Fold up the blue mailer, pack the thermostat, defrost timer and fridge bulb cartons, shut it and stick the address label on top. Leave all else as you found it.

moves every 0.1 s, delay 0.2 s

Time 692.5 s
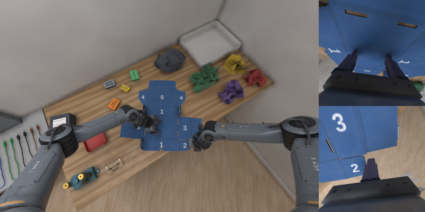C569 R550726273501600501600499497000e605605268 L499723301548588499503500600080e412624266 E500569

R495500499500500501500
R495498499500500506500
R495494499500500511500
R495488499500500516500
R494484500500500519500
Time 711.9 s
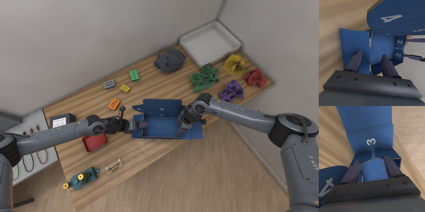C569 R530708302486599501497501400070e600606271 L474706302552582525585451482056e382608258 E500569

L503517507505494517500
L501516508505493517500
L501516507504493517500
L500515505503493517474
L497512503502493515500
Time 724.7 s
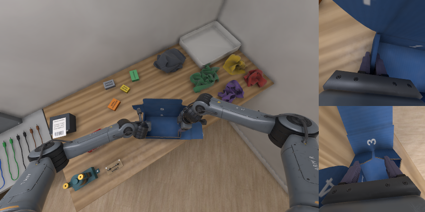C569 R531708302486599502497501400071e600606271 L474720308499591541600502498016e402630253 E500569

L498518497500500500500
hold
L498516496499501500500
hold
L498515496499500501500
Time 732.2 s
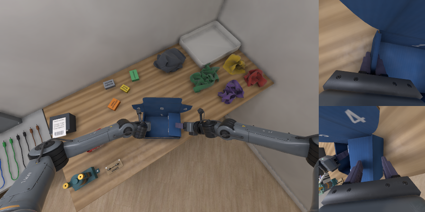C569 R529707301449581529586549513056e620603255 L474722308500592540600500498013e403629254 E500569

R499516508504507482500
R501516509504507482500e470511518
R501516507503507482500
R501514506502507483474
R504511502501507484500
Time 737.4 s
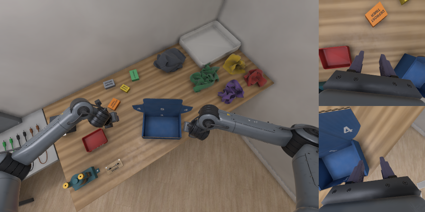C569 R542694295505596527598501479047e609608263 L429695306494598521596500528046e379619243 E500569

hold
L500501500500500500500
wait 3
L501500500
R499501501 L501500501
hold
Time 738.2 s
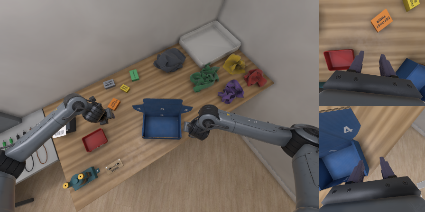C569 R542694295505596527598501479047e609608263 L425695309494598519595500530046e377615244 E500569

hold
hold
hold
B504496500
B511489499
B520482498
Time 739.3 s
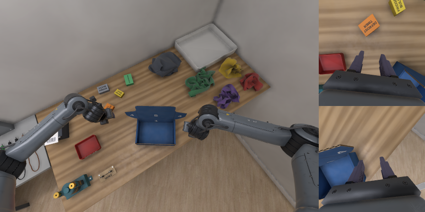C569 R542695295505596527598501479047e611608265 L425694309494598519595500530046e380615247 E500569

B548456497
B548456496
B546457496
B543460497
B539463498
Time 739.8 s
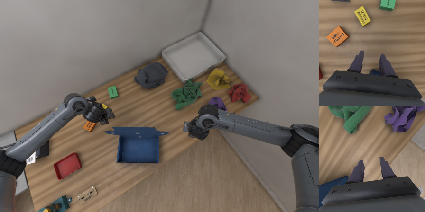C569 R542695295505596527598500479047e609608263 L425694309494598519595500530046e377615244 E500569

B534468498
B528474498
B520481498
B512489499
B505496500
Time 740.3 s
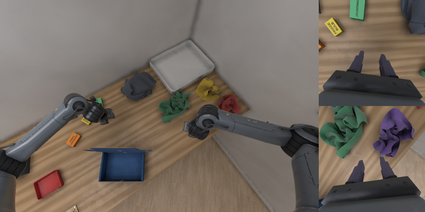C569 R542695295505596527598500479047e610608264 L425695309494598519595500530046e378615245 E500569

hold
hold
hold
hold
L483501511500500500508
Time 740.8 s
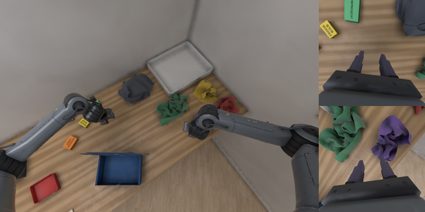C569 R542695295505596527598501479047e609608263 L425695309494598519595500530046e377615245 E500569

L464503523500499500520
L451503532
L447504535501498500529
L449508534
L456513529501499500508
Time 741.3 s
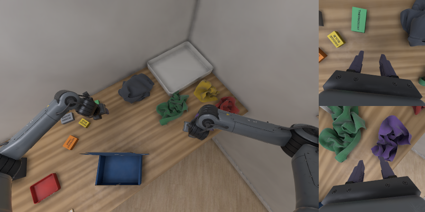C569 R542695295505596527598501479047e609608263 L409696320494598519595500531062e375611246 E500569

L472518518
L487520508
L496514502
L499505501
hold
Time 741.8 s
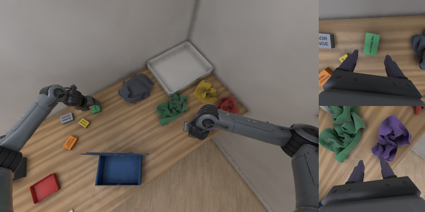C569 R542695295505596527598501479047e609608263 L392703330494598520594500533077e377611249 E500569

hold
L499513503
L497527507500499500500
L497532508
L496531508
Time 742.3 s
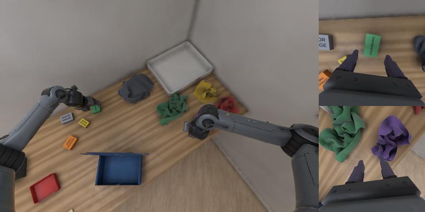C569 R542695295505596527598501479047e609608263 L391709332493598520594500533077e381614251 E500569

L497526506
L498520505
L499511503
hold
hold
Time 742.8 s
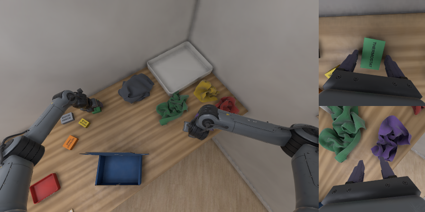C569 R542695295505596527598500479047e609608263 L390723335493598520594500533077e389618256 E500569

L500500499500500500474
hold
L500500500
hold
hold
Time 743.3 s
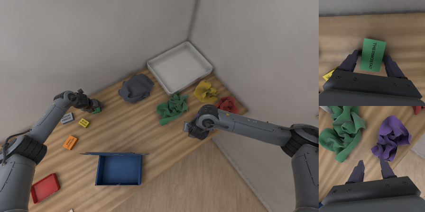C569 R542695295505596527598501479047e609608263 L390723335493598520594500533073e389618256 E500569

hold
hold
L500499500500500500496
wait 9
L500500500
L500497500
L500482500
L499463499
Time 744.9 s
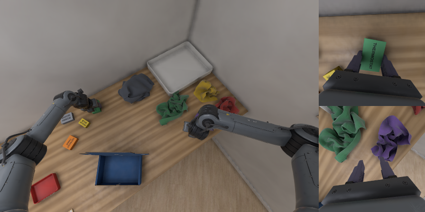C569 R542695295505596527598501479047e609608263 L390723335493598520594500533054e389617256 E500569

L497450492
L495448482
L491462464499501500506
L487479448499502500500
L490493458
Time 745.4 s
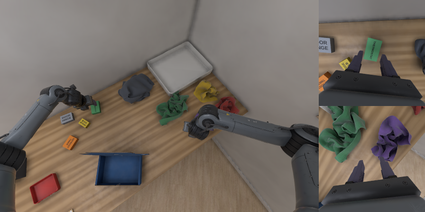C569 R542695295505596527598501479047e609608263 L388701330493598521594500533050e372608245 E500569

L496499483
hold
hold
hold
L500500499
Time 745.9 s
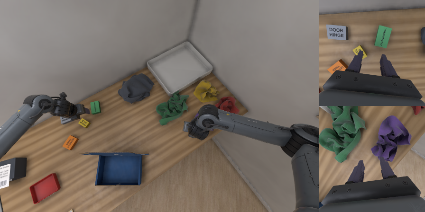C569 R542695295505596527598501479047e609608263 L385697316493598520595500532051e366604237 E500569

hold
hold
L505509513500501500526
L510520525
L514527530500502500500
L511531528500503500500
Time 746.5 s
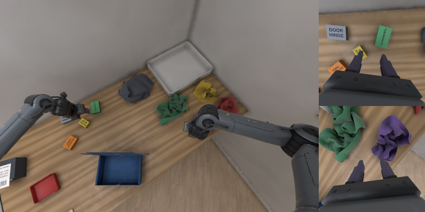C569 R542695295505596527598501479047e609608263 L385699318493598520595500531051e368605238 E500569

L506534523
L502536516
L500532509
L499524505
L498513502
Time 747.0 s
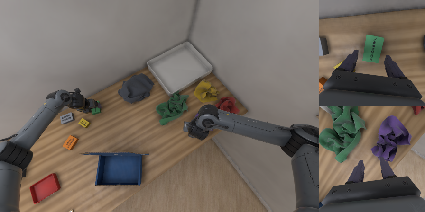C569 R542695295505596527598500479047e609608263 L390718332494598519596500528077e385616253 E500569

L499504501500501500500
hold
L500499500500500500473
hold
hold
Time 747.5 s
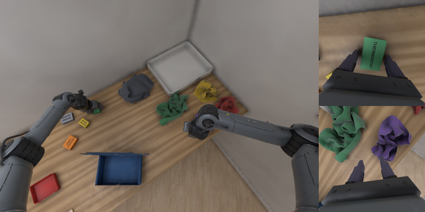C569 R542695295505596527598501479047e609608263 L390723333495598520596500528077e387617255 E500569

hold
hold
hold
hold
L500500500500500500496
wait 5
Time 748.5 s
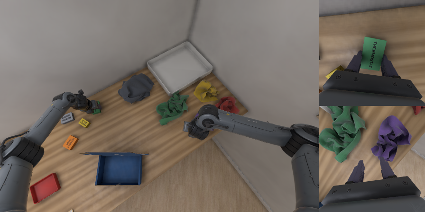C569 R542695295505596527598501479047e609608263 L390723333494598520596500528054e387617255 E500569

L500482500
L500462499
L496449493
L495447483500500500500
L490460465500501500500
L486478449
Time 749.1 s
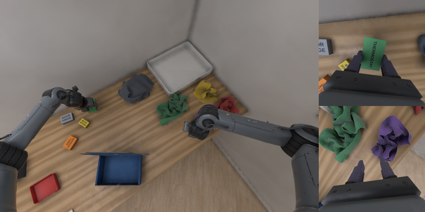C569 R542695295505596527598501479047e609608263 L389703329494598520596500528054e375610248 E500569

L484491440499502500500
L484497438500503500500
L485500438500503499500
L488501438499503499500
L492500438500504500500
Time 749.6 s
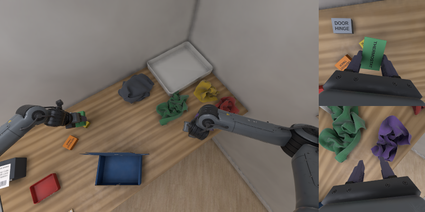C569 R542695295505596527598501479047e609608263 L381697302494598521597500524054e360598228 E500569

L495500437500504500500
L497500437500504499500
L499500438500504499500
L500500437500504500500
L503500439500504500500
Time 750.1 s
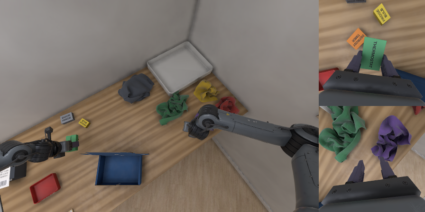C569 R542695295505596527598501479047e609608263 L378697267497598521598500517054e352574213 E500569

L516499444500504500500
L531500454500504500500
L546500472500504500500
L557500488500504500500
L562500497500504500500
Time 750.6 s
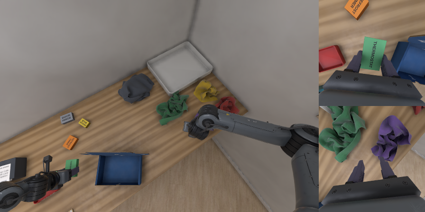C569 R542695295505596527598501479047e609608263 L391697237498598521600500509054e352563211 E500569

L564500500500504500500
L564500501500503499500
L563500501500503499500
L562500500500503500500
L561500501500502500500
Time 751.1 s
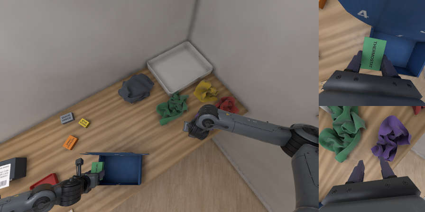C569 R542695295505596527598500479047e609608263 L425697236500598520600500502054e355589208 E500569

L557500501
L550501500500501500500
L537503500
L524504501
L512503500
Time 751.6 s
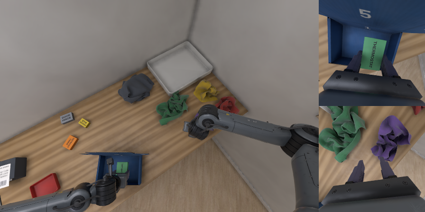C569 R542695295505596527598500479047e609608263 L454698236500598520600500499054e368617213 E500569

hold
hold
hold
hold
hold
L500518500
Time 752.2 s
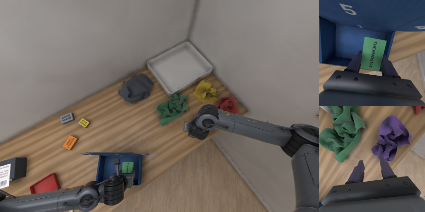C569 R542695295505596527598501479047e609608263 L457699236500598520600500500054e370619215 E500569

L500537500
L501543501
L500541499
L500533499
L500522500500500500510
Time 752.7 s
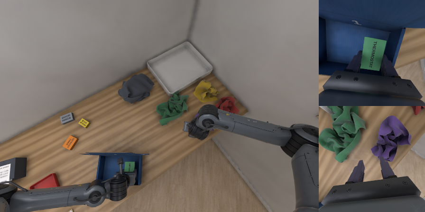C569 R542695295505596527598500479047e609608263 L457716236500598520600500500054e375624221 E500569

L500511500500500500509
hold
hold
hold
hold
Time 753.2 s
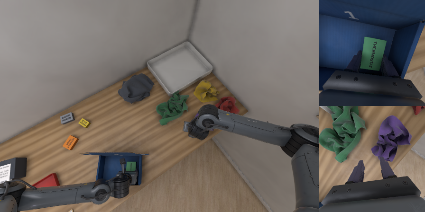C569 R542695295505596527598501479047e609608263 L457722236500598520600500500062e377626221 E500569

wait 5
L499500500
hold
hold
hold
L500480500
L499460500
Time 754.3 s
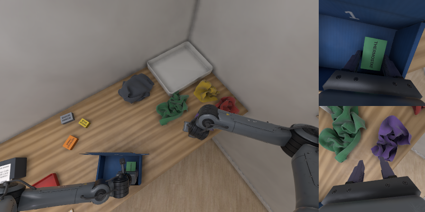C569 R542695295505596527598501479047e609608263 L457722236500598520600500500063e377626221 E500569

L493448501
L485446500
L465459499
L447476499500501500506
L438490501500504500500
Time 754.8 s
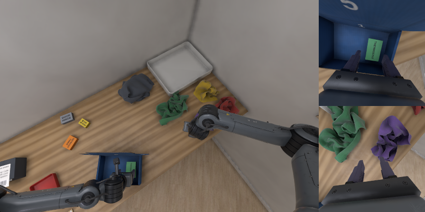C569 R542695295505596527598501479047e609608263 L452699236500598521600500500063e365612215 E500569

L436499500500506500510
L436503499500507500500
L435502500500508500504
L436502500500509500500
L436502501500509500500
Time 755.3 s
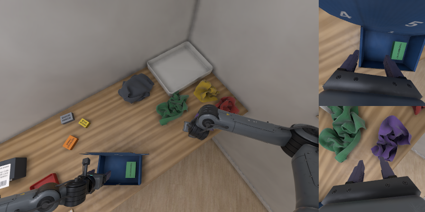C569 R542695295505596527598501479047e609608263 L421696236502598521600500492073e353583210 E500569

L438502507500510500500
L440502516500510500500
L446501530500510500500
L452501541500509500500
L458500548500508500500
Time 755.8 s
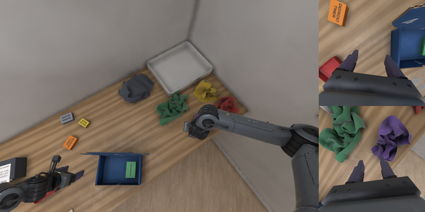C569 R542695295505596527598501479047e609608263 L383697241506598520596500472077e352560208 E500569

L462501549500507500500
L467505546500506500500
L472510540500504500500
L482516526
L492519512
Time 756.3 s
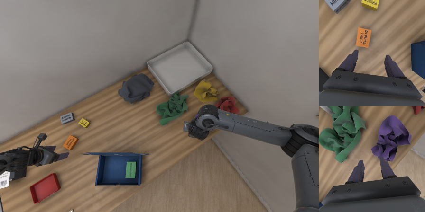C569 R542695295505596527598501479047e609608263 L362699266509598519591499459077e352570212 E500569

L498513503
hold
hold
hold
L500513503
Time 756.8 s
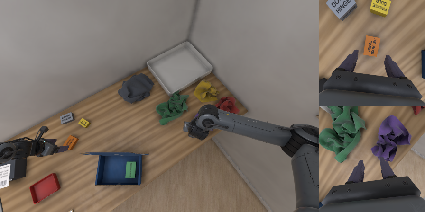C569 R542695295505596527598501479047e609608263 L358705272509598519591499458077e352576213 E500569

L501527506
L503533506
L502531506
L502526505
L502520504
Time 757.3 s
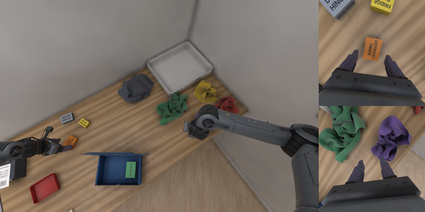C569 R542695295505596527598500479047e609608263 L358716274509598519591499458077e355588216 E500569

L501511502
hold
hold
L499499500500500501474
hold
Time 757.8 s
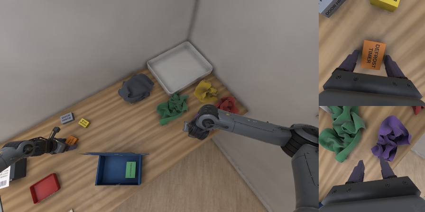C569 R542695295505596527598501479047e609608263 L359723275509598519591499458077e357594218 E500569

hold
hold
hold
hold
hold
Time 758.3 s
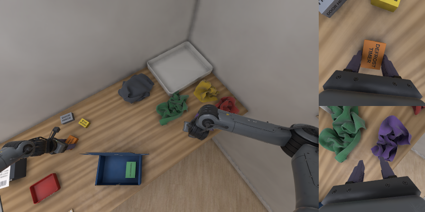C569 R542695295505596527598501479047e609608263 L359723275508598519591500458055e357594218 E500569

L500500500500500500496
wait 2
L500482500
L501462499
L502449494
L510448485
L520461469500497499500
L528478456500494499500
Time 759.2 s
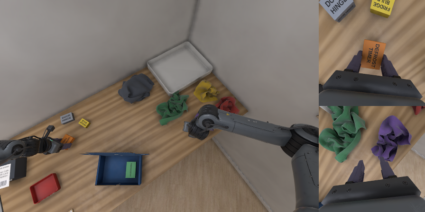C569 R542695295505596527598501479047e609608263 L360706273508598519591501458054e352575213 E500569

L533492448500492499500
L535498448500490499500
L539500451500488500500
L543500456500487500500
L551500469500487500500
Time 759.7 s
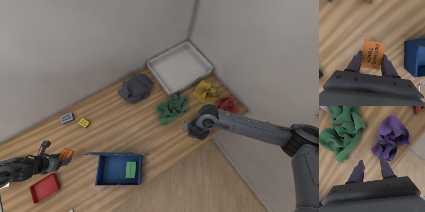C569 R542695295505596527598501479047e609608263 L377697248506598520596500472054e352560209 E500569

L558500482500487500500
L562501492500489500500
L561501498500491499500
L556500501500494499500
L549500501500497500500
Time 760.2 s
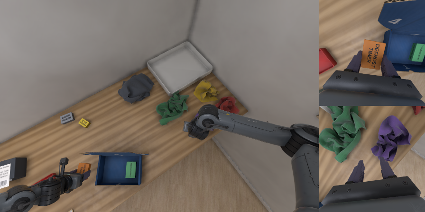C569 R542695295505596527598500479047e609608263 L407697236501598521600500495054e352575209 E500569

L537503501
L525505500
L512503500
hold
hold
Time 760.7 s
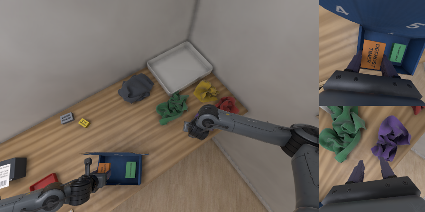C569 R542695295505596527598500479047e609608263 L428699236500598521600500499054e356593210 E500569

hold
L500519500e504512503
L500537500
L501543501
L500541500
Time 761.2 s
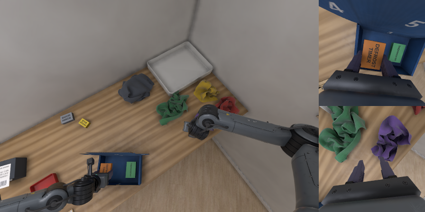C569 R542695295505596527598501479047e609608263 L428704236500598521600500499054e358598211 E500569

L499533500
L500523499500500500510
L500511500500500500509
hold
L499500500
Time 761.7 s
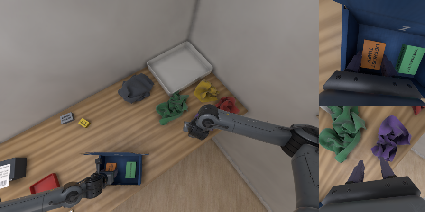C569 R542695295505596527598500479047e609608263 L429722236500598521600500499054e362608211 E500569

hold
hold
hold
hold
L500480500
L499460500
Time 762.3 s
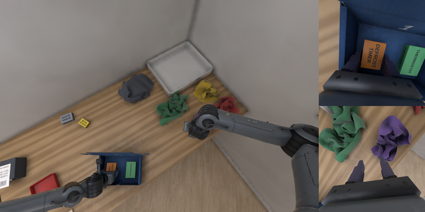C569 R542695295505596527598501479047e609608263 L428722236500598521600500499063e362608210 E500569

L492448500
L483445500500499500503
L464459501500496499500
L447479500500491498507
L442493500499481496500
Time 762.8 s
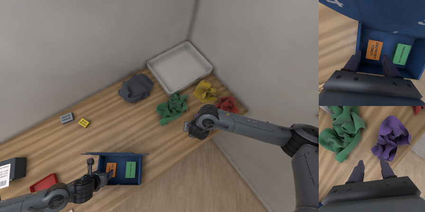C569 R542695295505596527598501479047e609608263 L423699236500598521600500500063e353584210 E500569

L445500500498472494511
L452502503498467493500
L458502507498466493504
L465502515498466493500
L472501523498466493503
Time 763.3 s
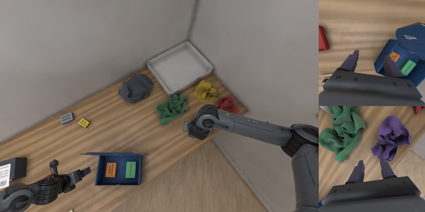C569 R542695295505596527598501479047e609608263 L394696237501598518589491545078e352563209 E500569

L480501528498466493500
L486501531498466493500
L492500533498466493500
L495500533498467493500
L495500533498467493500
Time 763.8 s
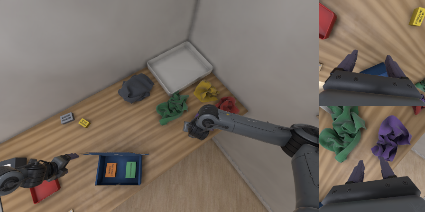C569 R542695295505596527598501479047e609608263 L382697251503599516541484590081e352565210 E500569

L495500534498466493500
L495500535498466493500
L495500535498466493500
L495500536498466493500
L495500538498466493500
